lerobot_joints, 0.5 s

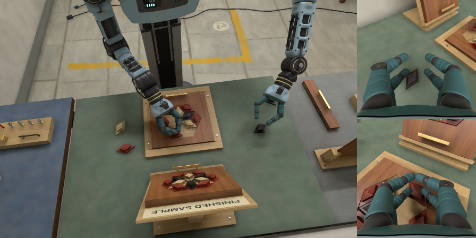R joints -4 0 -19 111 3 -53 85, 527 -63 878, 75 31 -59, 39 -92 1, 0, tips 19 -10 128, 19 5 127, -19 18 131, -19 -18 131. L joints 102 59 -143 86 23 22 152, 579 277 908, 56 -60 -57, -73 -68 0, 32, tips 19 24 131, 19 -24 131, -19 -24 131, -19 24 131. Torso joints 735. Base. Camera 910 -106 1653, -48 8 -87, 23 97 -4
{"right_j1.pos": -4.2, "right_j2.pos": 0.2, "right_j3.pos": -19.0, "right_j4.pos": 110.8, "right_j5.pos": 2.5, "right_j6.pos": -52.7, "right_j7.pos": 84.7, "right_grip.pos": 0, "right_thumb_x.pos": 18.6, "right_thumb_y.pos": -9.9, "right_thumb_z.pos": 128.5, "right_index_x.pos": 18.6, "right_index_y.pos": 5.1, "right_index_z.pos": 126.8, "right_middle_x.pos": -18.6, "right_middle_y.pos": 17.7, "right_middle_z.pos": 131.2, "right_ring_x.pos": -18.6, "right_ring_y.pos": -18.2, "right_ring_z.pos": 130.9, "left_j1.pos": 102.0, "left_j2.pos": 58.7, "left_j3.pos": -143.3, "left_j4.pos": 86.4, "left_j5.pos": 22.7, "left_j6.pos": 22.3, "left_j7.pos": 152.1, "left_grip.pos": 29, "left_thumb_x.pos": 18.6, "left_thumb_y.pos": 24.2, "left_thumb_z.pos": 131.0, "left_index_x.pos": 18.6, "left_index_y.pos": -24.0, "left_index_z.pos": 131.3, "left_middle_x.pos": -18.6, "left_middle_y.pos": -23.8, "left_middle_z.pos": 131.3, "left_ring_x.pos": -18.6, "left_ring_y.pos": 24.1, "left_ring_z.pos": 131.0, "t1.pos": 735.0, "forward.pos": 0.0, "left.pos": 0.0, "turn_left.pos": 0.0}

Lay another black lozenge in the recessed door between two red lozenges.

{"right_j1.pos": -4.3, "right_j2.pos": 0.2, "right_j3.pos": -19.0, "right_j4.pos": 110.8, "right_j5.pos": 2.5, "right_j6.pos": -52.7, "right_j7.pos": 84.7, "right_grip.pos": 0, "right_thumb_x.pos": 18.6, "right_thumb_y.pos": -9.5, "right_thumb_z.pos": 128.4, "right_index_x.pos": 18.6, "right_index_y.pos": 5.3, "right_index_z.pos": 126.9, "right_middle_x.pos": -18.6, "right_middle_y.pos": 5.2, "right_middle_z.pos": 126.4, "right_ring_x.pos": -18.6, "right_ring_y.pos": -5.7, "right_ring_z.pos": 126.1, "left_j1.pos": 94.1, "left_j2.pos": 57.9, "left_j3.pos": -138.2, "left_j4.pos": 81.3, "left_j5.pos": 25.7, "left_j6.pos": 22.8, "left_j7.pos": 148.0, "left_grip.pos": 29, "left_thumb_x.pos": 18.6, "left_thumb_y.pos": 23.7, "left_thumb_z.pos": 130.9, "left_index_x.pos": 18.6, "left_index_y.pos": -23.4, "left_index_z.pos": 131.3, "left_middle_x.pos": -18.6, "left_middle_y.pos": -23.2, "left_middle_z.pos": 131.2, "left_ring_x.pos": -18.6, "left_ring_y.pos": 24.2, "left_ring_z.pos": 131.0, "t1.pos": 735.0, "forward.pos": 0.1, "left.pos": 0.1, "turn_left.pos": 0.0}
